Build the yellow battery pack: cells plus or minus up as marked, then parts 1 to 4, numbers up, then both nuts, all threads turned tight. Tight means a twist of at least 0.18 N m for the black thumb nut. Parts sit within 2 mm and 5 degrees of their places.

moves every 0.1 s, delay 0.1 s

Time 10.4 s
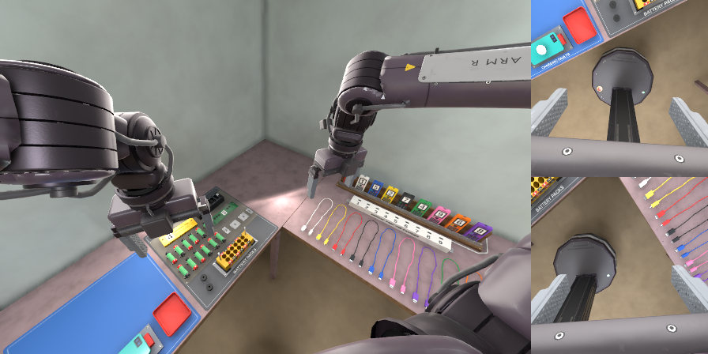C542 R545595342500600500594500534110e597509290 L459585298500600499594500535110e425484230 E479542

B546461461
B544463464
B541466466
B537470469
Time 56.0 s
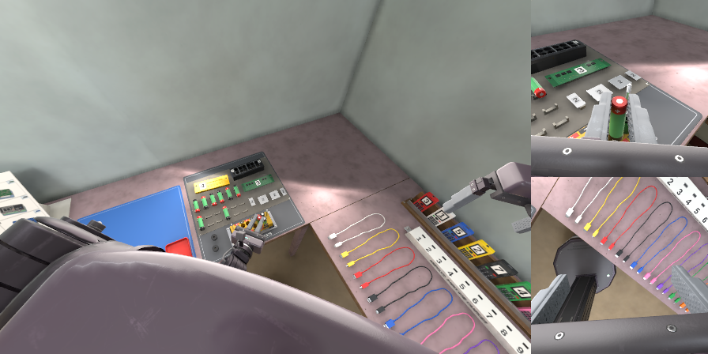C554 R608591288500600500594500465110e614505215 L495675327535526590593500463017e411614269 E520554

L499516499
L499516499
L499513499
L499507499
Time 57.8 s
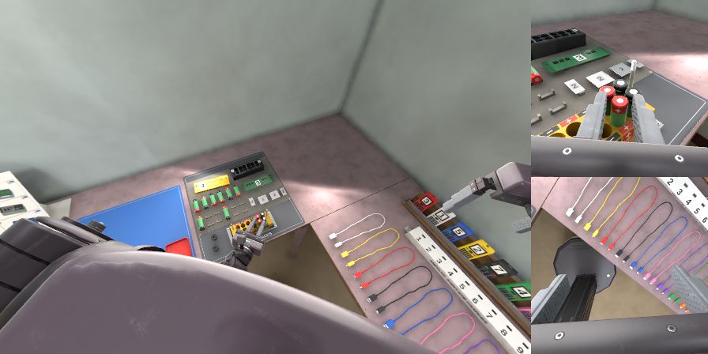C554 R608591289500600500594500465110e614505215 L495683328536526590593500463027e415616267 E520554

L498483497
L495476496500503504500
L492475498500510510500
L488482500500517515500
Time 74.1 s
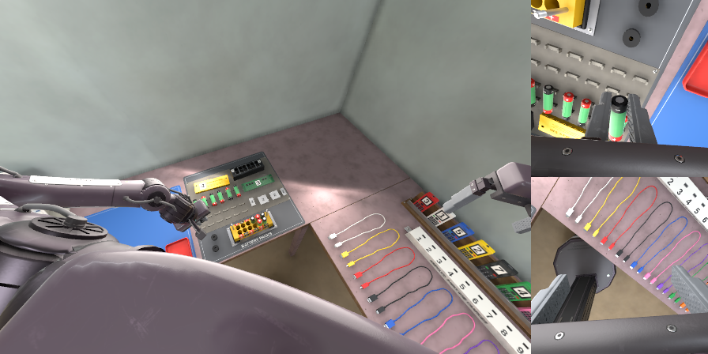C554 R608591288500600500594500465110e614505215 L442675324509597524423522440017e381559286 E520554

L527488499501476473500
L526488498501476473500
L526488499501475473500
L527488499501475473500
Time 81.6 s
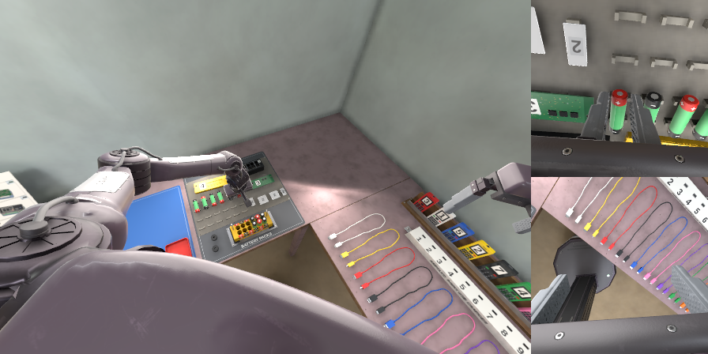C554 R607591288500600500594500465110e614505214 L470696364489596524409500460027e421587314 E520554

hold
hold
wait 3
L499499500500501500493
hold
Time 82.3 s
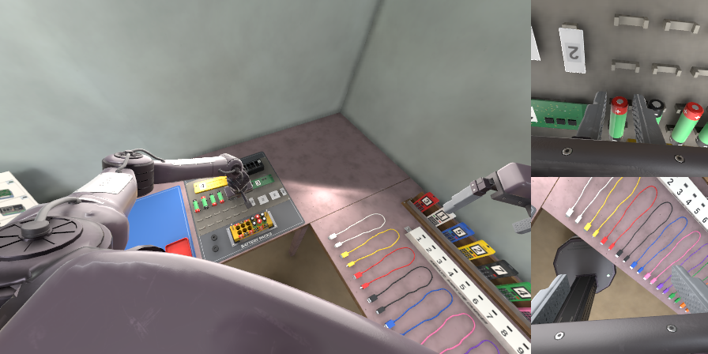C554 R607591288500600500594500465110e614505214 L470698363489596524409500460028e423588314 E520554

hold
hold
L500499499500500500493
hold
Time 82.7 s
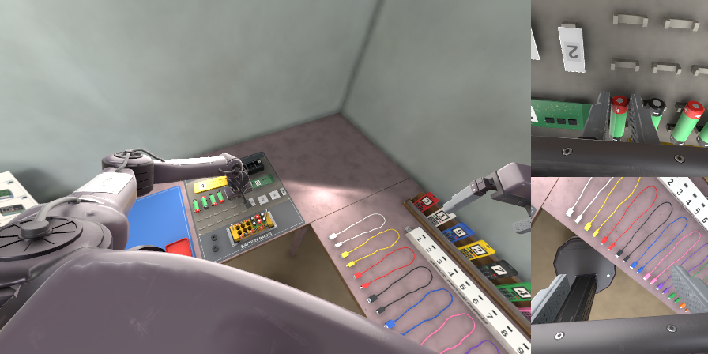C554 R607591288500600500594500465110e614505214 L469698364489596524408500460017e423588314 E520554

L500500499500500499493
hold
L500493499
L500482499
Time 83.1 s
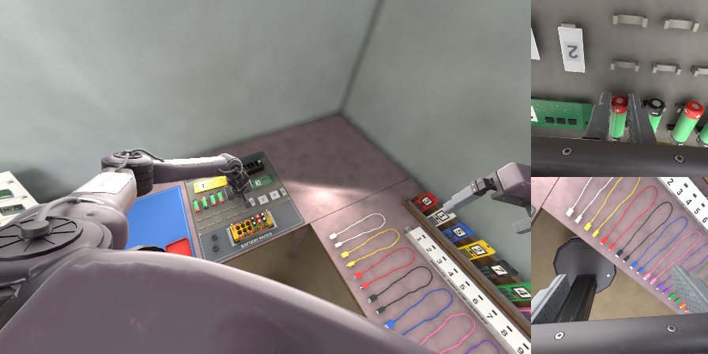C554 R607591288500600500594500465110e614505214 L470698364490597524408500460017e422588314 E520554

L500473496500495496500
L502468490500488488500
L503471486500483481500
L504481483499479477500
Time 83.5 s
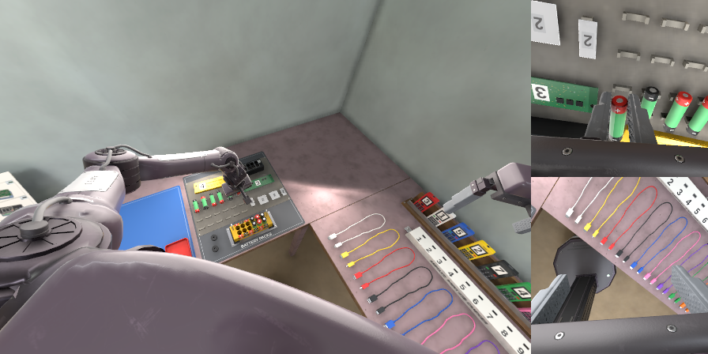C554 R607591288500600500594500465110e614505214 L470688361496597524412508452017e414584312 E520554

L505489483499477475500
L505492483500477474500
L506492483501477474500
L506491482500477474500
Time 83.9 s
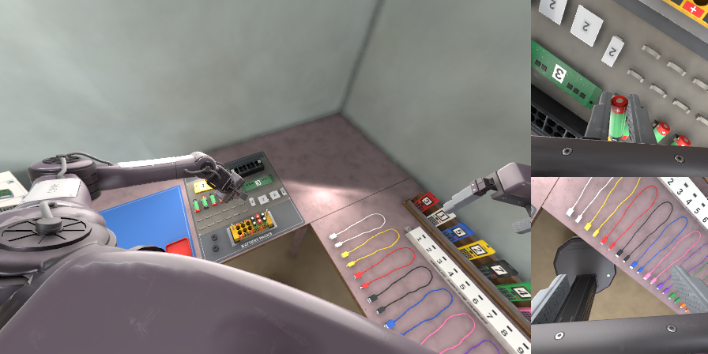C554 R608591288500600500594500465110e614505214 L473681354527592527447538424017e396579299 E520554

L506491482500477474500
L505492482500477474500
L506492482500477475500
L506491483501477475500
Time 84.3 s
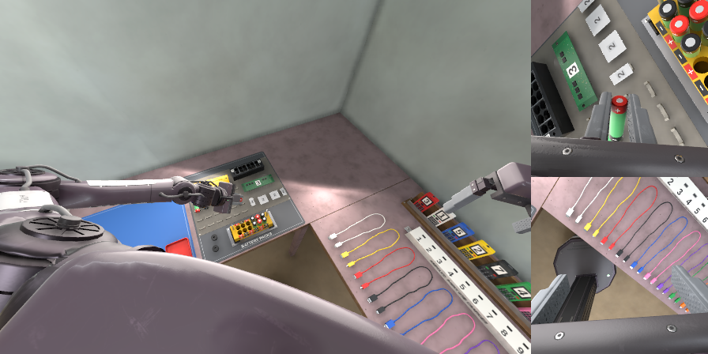C554 R608591288500600500594500465110e614505215 L475677346549577540494549413017e388576290 E520554

L506491483501477474500e497508489
L505491483501477474500
L506490483501477475500
L506491482500476475500
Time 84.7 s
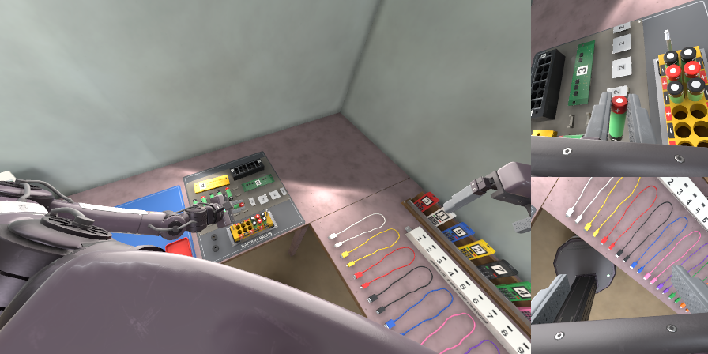C554 R608590288500600500594500465110e614504215 L478674340558559557537543418017e387579286 E520554

L506491483500476474500
L506491483501477474500
L505494484501478476500
L505499486500480479500
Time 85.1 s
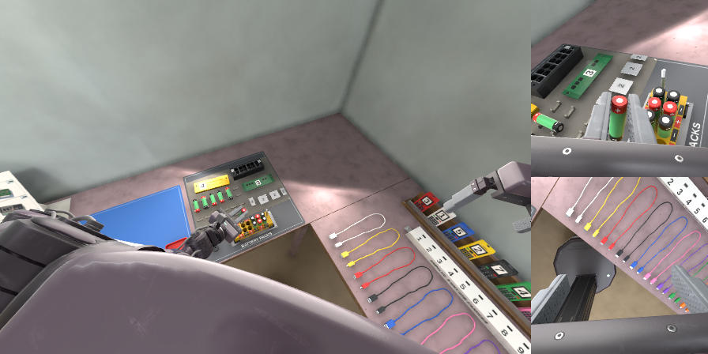C554 R608590288500600500594500465110e614504215 L481670331551535578579516441017e393596275 E520554

L505505490500485485500
L504510496501492493500
L502510499500498498500
L501505500
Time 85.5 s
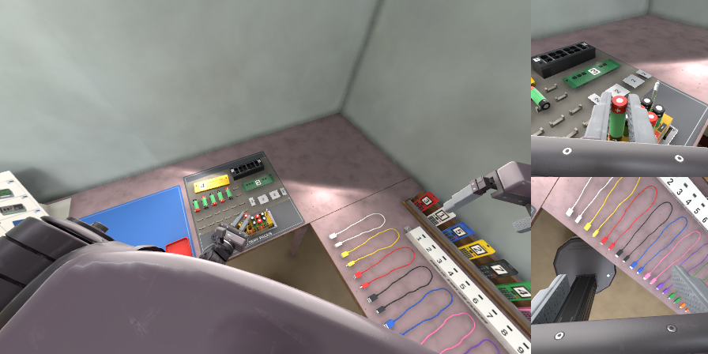C554 R608590289500600500594500465110e614504215 L482673328541526587590500457017e400605269 E520554

L499501500500500500500
hold
hold
L500502499
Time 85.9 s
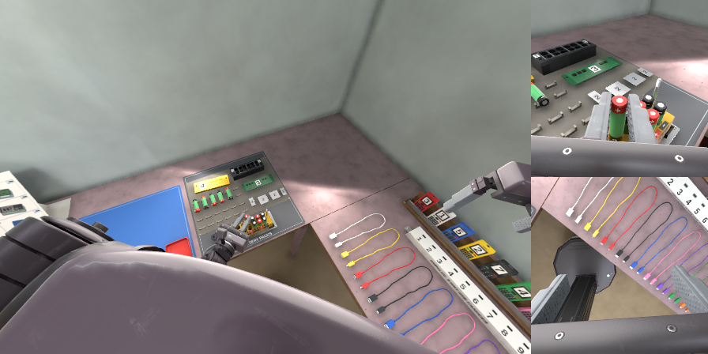C554 R608590288500600500594500465110e614504215 L483674328541527587590500457017e400606268 E520554

L500505499
L500507499
L500508499
L499511500
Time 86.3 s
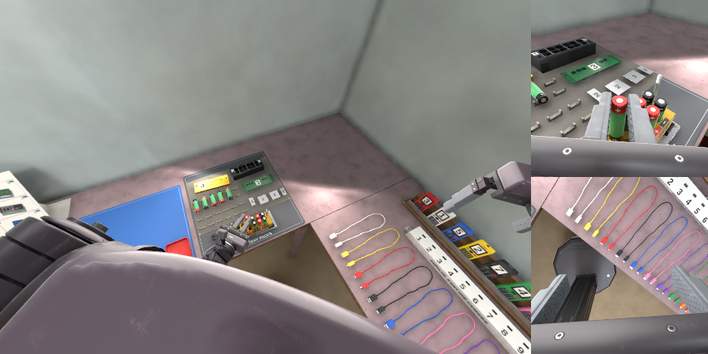C554 R608590289500600500594500465110e614504215 L483676328541526587590500457017e401607268 E520554

L499513500
L500512499
L499510499
L499505499
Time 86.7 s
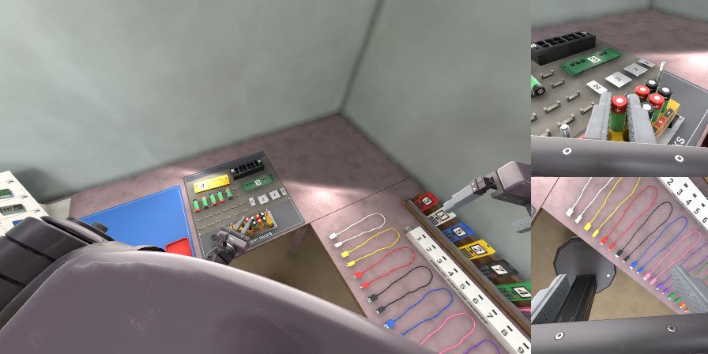C554 R608590288500600500594500465110e614504215 L483681328541526587590500457017e404609267 E520554

hold
hold
L499500499500500500510
L499500499500500500504
hold
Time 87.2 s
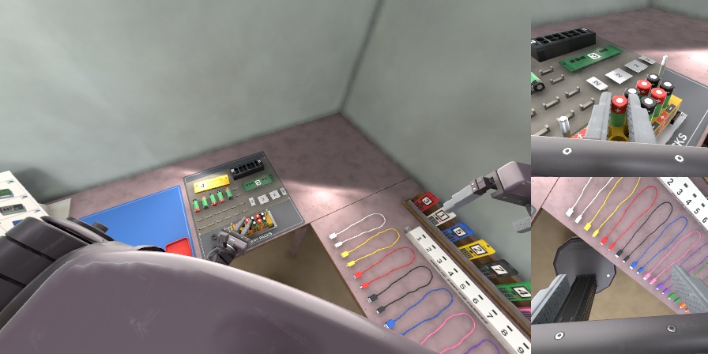C554 R608590289500600500594500465110e614504215 L483683328541527587590500457017e405610266 E520554

hold
hold
hold
L499493499e498496505
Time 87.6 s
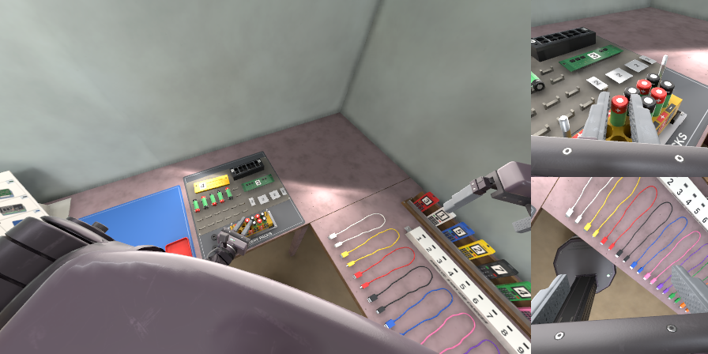C554 R608590289500600500594500465110e614504215 L483683328541527587590500457021e405610266 E520554

L499482497e491491507
L496476499501504504500
L491478503501511512500
L487485508500517518500
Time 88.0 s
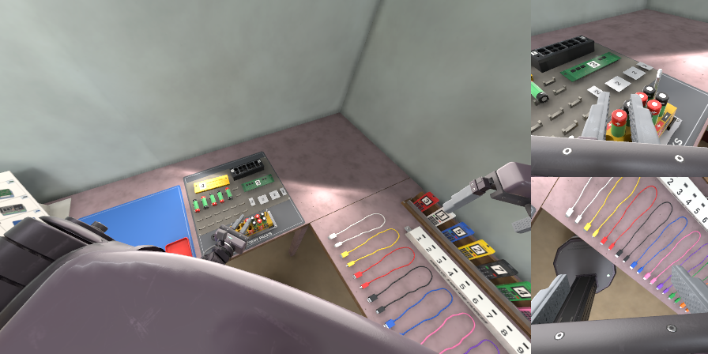C554 R608591289500600500594500465110e614505215 L481676328544528585588505453021e400606269 E520554

L485496511500521522500
L485504513500523525500
L485505513500524526500
L485505512500524526500
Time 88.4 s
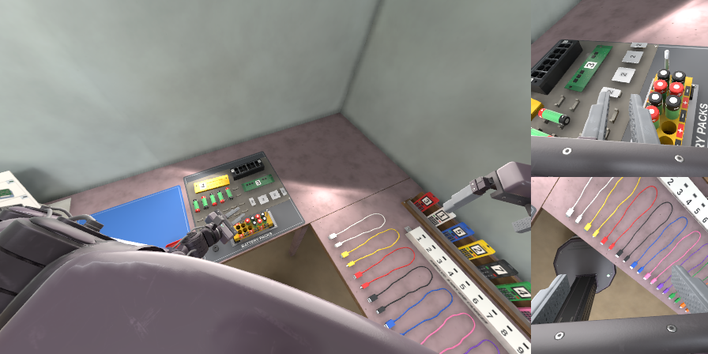C554 R608591289500600500594500465110e614505215 L476675333556546569562532428021e389588280 E520554

L485505512500524525500
L485505512500523525500
L485505512500523526500
L485505512500524526500
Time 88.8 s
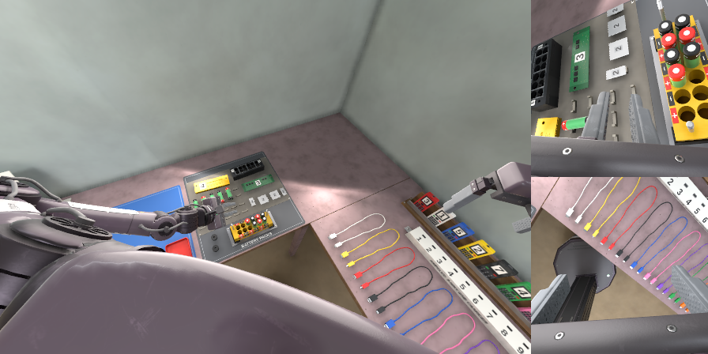C554 R608591288500600500594500465110e614505215 L469677339555568549516549414021e385574286 E520554

L484505513499523526500
L485506512499523526500
L485506512500523526500
L485505512500523526500
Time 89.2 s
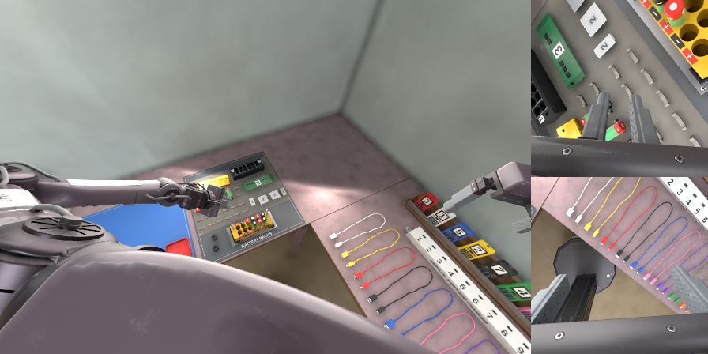C554 R608591288500600500594500465110e614504215 L462680345538587532466546418021e386570291 E520554

L485505512499523526500
L485506511499523526500
L485506511500523526500e524511524
L486508511500522524500
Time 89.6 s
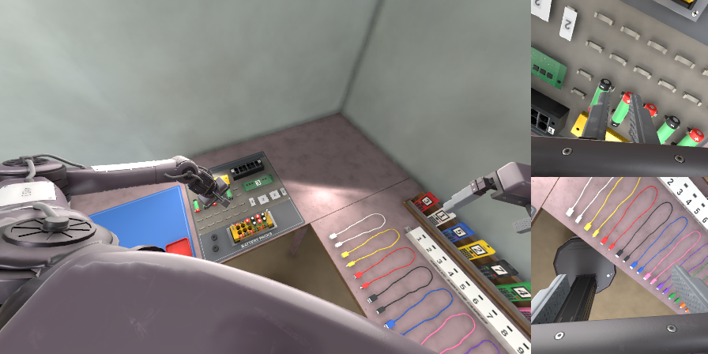C554 R608591288500600500594500465110e614505215 L455682351511597523425524438021e392575298 E520554

L488513510500519521500
L492517505500513515500
L496516502500506508500
L498512500
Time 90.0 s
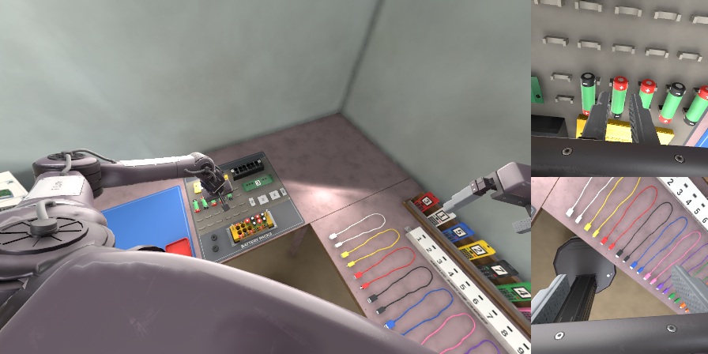C554 R608591288500600500594500465110e614505214 L451689355490597523409501459021e402580305 E520554

hold
hold
hold
hold
hold
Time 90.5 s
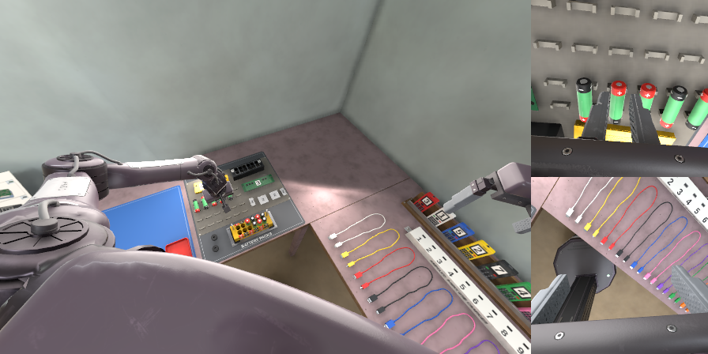C554 R608591288500600500594500465110e614505214 L451691355489597523409500459021e404581306 E520554

hold
L500499498
hold
L500499499
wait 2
L501507500500501500507
